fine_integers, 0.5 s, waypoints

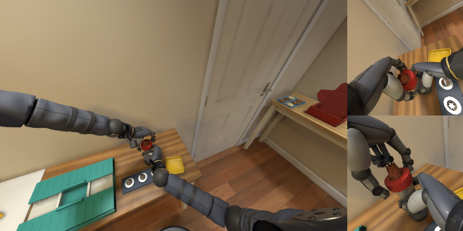R 535 57 970, 57 66 -49, 77 -64 4, 24, tips 16 26 123, 24 61 124, 6 67 125, -10 44 56, -22 42 51. L 524 44 1044, -1 0 -100, -55 83 0, 66, tips 15 -6 125, 24 -87 126, 7 -87 126, -10 -40 66, -21 -39 60. Base. Camera 133 -20 1563, 74 -16 -65, -21 -98 0
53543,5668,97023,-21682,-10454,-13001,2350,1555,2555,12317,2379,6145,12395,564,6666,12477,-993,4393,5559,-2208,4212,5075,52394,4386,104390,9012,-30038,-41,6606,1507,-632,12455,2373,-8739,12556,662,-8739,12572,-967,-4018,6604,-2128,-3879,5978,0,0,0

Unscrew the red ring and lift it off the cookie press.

53507,5718,97064,-21720,-10410,-13047,869,1562,6190,10909,2215,4953,11956,500,4569,11384,-990,4286,5524,-2172,4219,5088,52436,4465,104415,6293,-30797,-10,6596,1500,-657,12457,2386,-8773,12558,663,-8720,12570,-973,-4011,6551,-2062,-3891,5916,-15,0,-2
